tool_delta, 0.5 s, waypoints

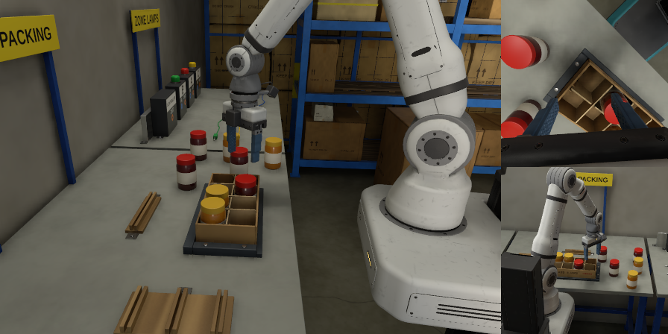R -10 344 864, -1 100 0, 68 0 -73, 76. Base. Camera 479, 1 41 91, 100 -2 0

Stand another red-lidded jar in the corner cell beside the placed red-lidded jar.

R577399511501501500500 B500500500
